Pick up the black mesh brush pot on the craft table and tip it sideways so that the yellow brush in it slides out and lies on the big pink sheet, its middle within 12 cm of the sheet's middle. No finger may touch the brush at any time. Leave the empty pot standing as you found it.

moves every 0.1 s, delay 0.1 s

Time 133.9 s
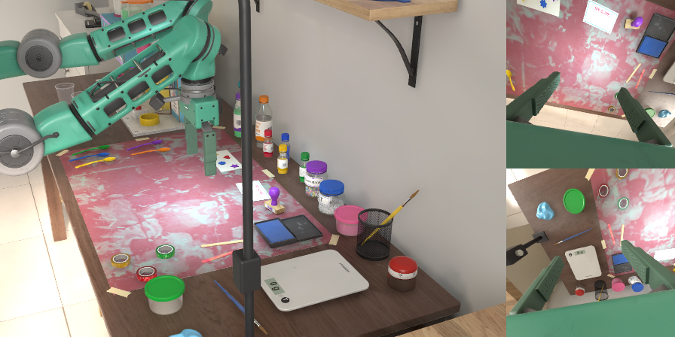C525 R473642556500600500461500592104e392615523 L463646653500600500539500408104e373605634

hold
B504497504
B515490515
B529481529
B541475540
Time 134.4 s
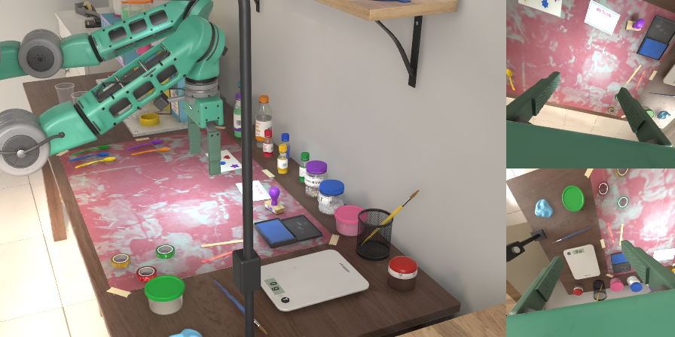C525 R476642559500600500459500591104e395615523 L464647655500600500541500409104e375605634

B545473544
B541475540
B530481529
B515490515
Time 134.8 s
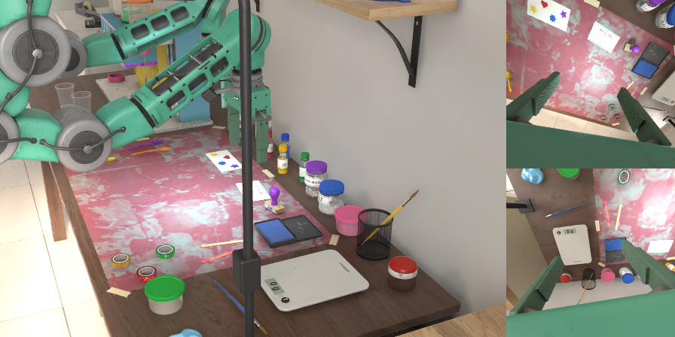C525 R498642571500600500448500586104e420614525 L475646665500600500552500414104e387605634

hold
hold
hold
hold
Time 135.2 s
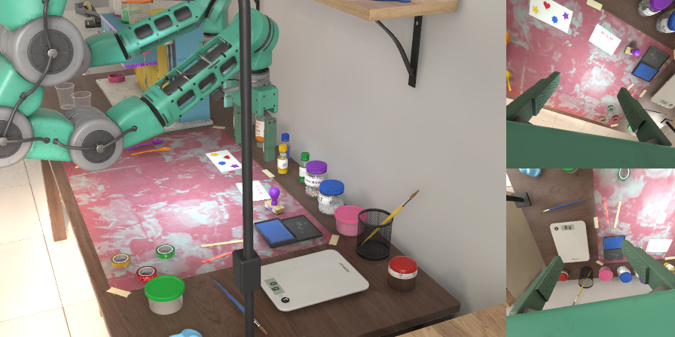C525 R500642572500600500447500585104e426614526 L476647666500600500553500415104e390604634

hold
hold
hold
hold
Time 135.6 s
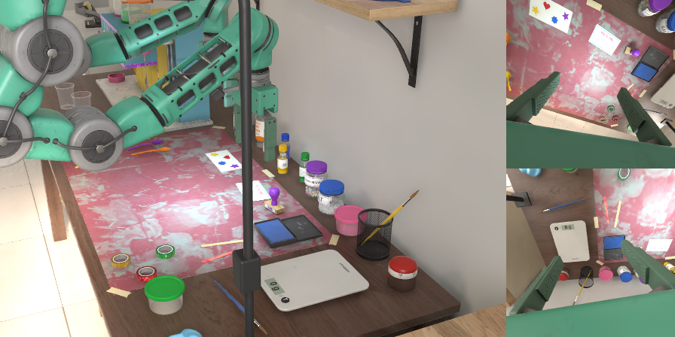C525 R500642572500600500447500585104e426615526 L476646666500600500553500415104e390604634

hold
R501502498499499500500
R504505496498497499500
R507508492496494498500
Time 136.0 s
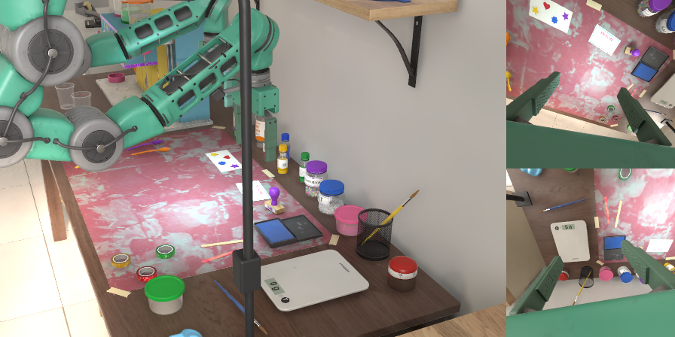C525 R501642572500600499446501584104e426615526 L476646666500600500553500415104e390605634

R511512488494492496500
R514515484492489495500
R517518482490486495500
R521520480488484494500
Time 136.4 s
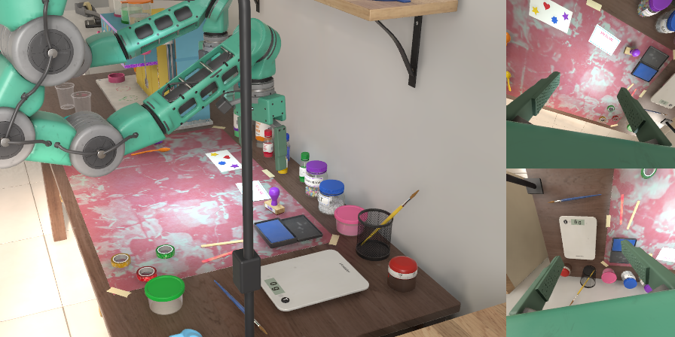C525 R505648566506599491436511576104e426617526 L476646666500600500553500415104e390605634

R525522478486481494500e499509499
R528522478485479493500e498508499
R531523478484477493500e498511499 Le500500500
R533522479482475493500
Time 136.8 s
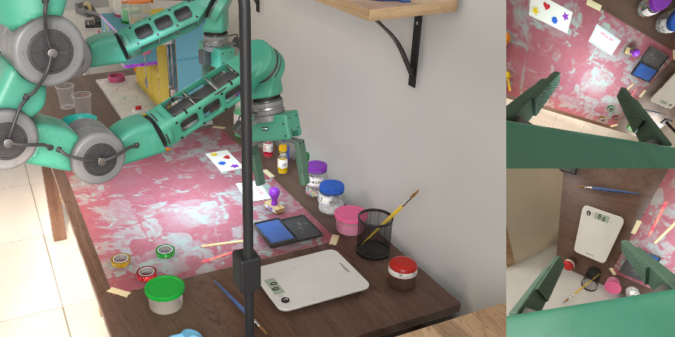C525 R516656557520595475420530551104e426621526 L476646666500600500553500415104e390605634

R535521481481473492500
R537520485480471492500
R538520489480469493500
R538519494479468493500
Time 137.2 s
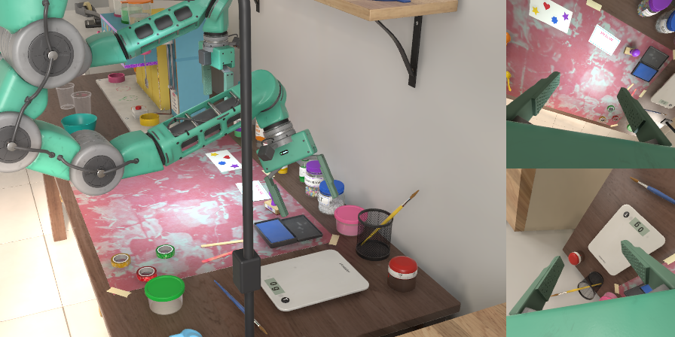C525 R530665550541583462412547507104e425626526 L476646666500600500553500415104e390604634

R537518499479468493500
R534518505479468493500
R532517511479468493500
R528518516479468493500
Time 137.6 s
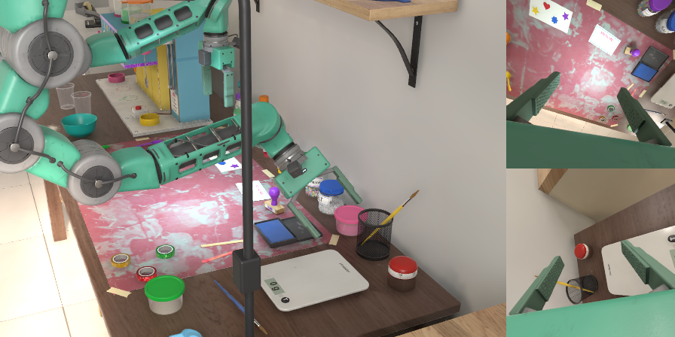C525 R545673551565567464425548455104e423631525 L476646666500600500553500415104e390604634

R523517521480469493500
R519516524481469493500
R514516527482470493500
R510517528483472492500
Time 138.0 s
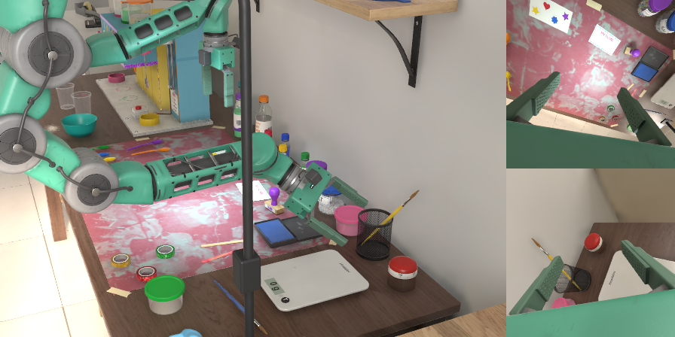C525 R555680559583552480458535416104e422635524 L476646667500600500553500415104e390604634

R505516528485474492500
R501515528486476493500
R498514526487478494500
R496513525489480494500
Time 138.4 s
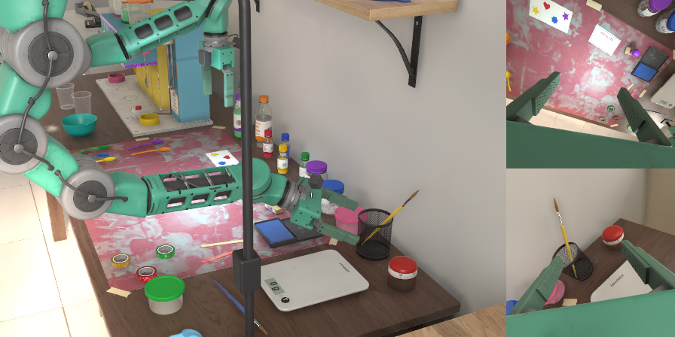C525 R556686571591541501493517402104e420637523 L476646666500600500553500415104e390604634

R495512522491483495500
R494511518493486496500
R494508515494488496500
R495506511496491497500
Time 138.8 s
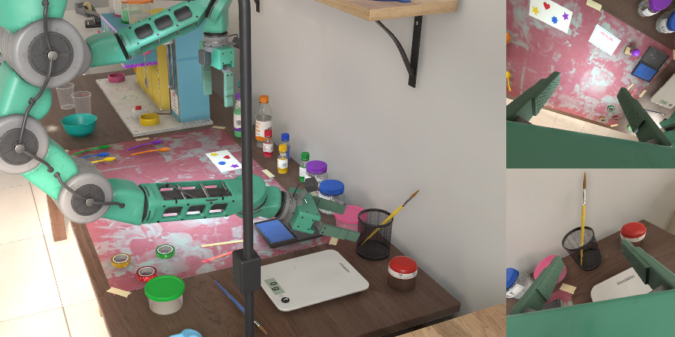C525 R554691579592536517517504401104e419639522 L476646667500600500553500415104e390604634

R496504507497494498500
R499501504
hold
hold
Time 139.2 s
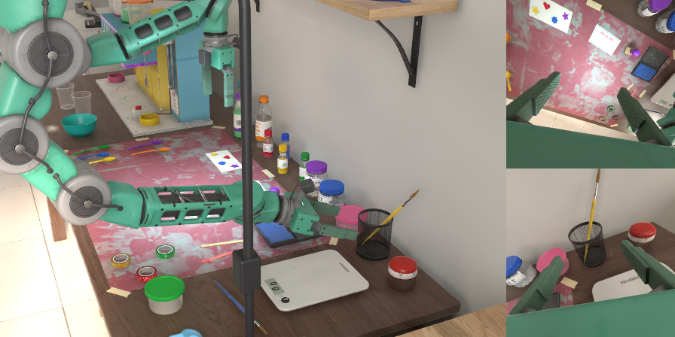C525 R553692582591534522524500403104e418639522 L476646666500600500553500415104e390604634

hold
R507503505500500500493 L495500511
R516507511 L490500523
R528510515 L486500536
R536513513 L483499542
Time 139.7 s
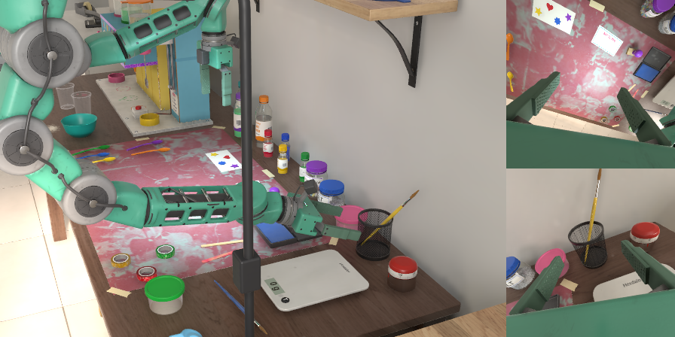C525 R556694584591534522524500403103e422640524 L474646671500600500553500415104e389605635

R537514510 L481500545
R533513508 L481500544
R523509506 L484500538e497493514
R513505503500500500474 L487500529
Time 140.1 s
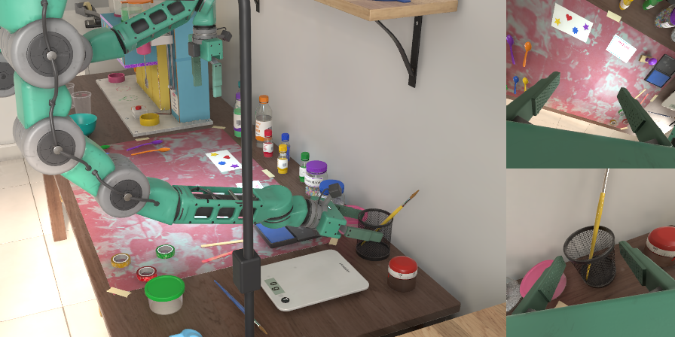C525 R570699588591534522524500403097e436641532 L467646688500600500553500415104e387604641

R506504501 L492500517
hold
hold
hold
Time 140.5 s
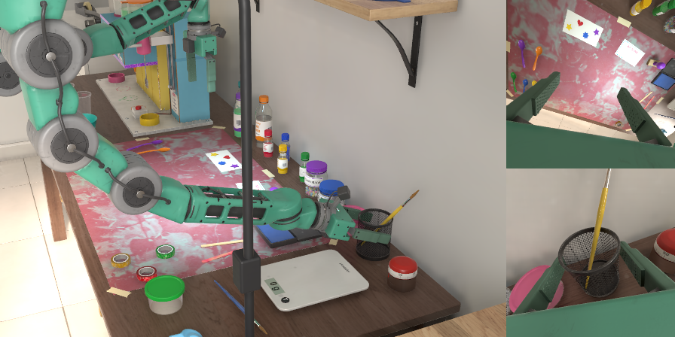C525 R574701589591534522524500403091e440641534 L463646697500600500553500415104e387602644

R500500500
hold
hold
R500491500500500500491
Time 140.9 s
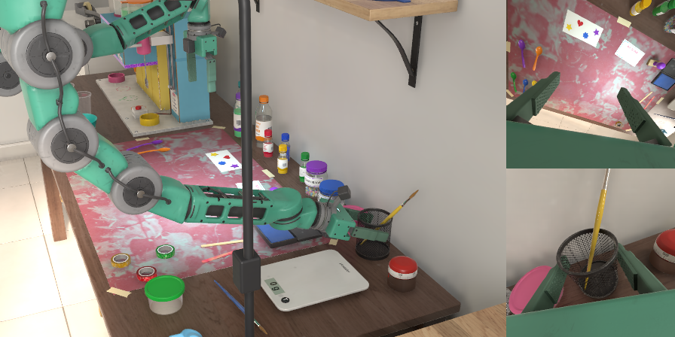C525 R574701589591534522524500403079e440641534 L463646696500600500553500415104e387602644

R500482500
R501469500
R500462500
R497456500
